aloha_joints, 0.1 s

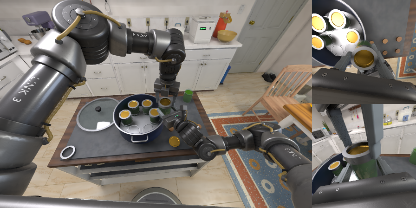R joints 56 28 -107 122 59 -52 -150, 537 -28 214, 85 49 -21, 50 -87 0, 68. L joints 111 -8 -112 76 -71 26 160, 537 -28 264, 0 0 -100, -25 -97 -1, 72. Torso joints 810. Camera 130 3 685, 68 3 -73, 4 -100 0
[1.940, -0.136, -1.953, 1.334, -1.237, 0.452, 2.797, 0.65, 0.978, 0.485, -1.871, 2.136, 1.034, -0.909, -2.609, 0.62, 0.810]

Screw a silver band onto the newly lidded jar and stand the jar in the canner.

[1.934, -0.137, -1.957, 1.336, -1.232, 0.447, 2.783, 0.57, 0.980, 0.488, -1.872, 2.138, 1.032, -0.902, -2.609, 0.53, 0.810]
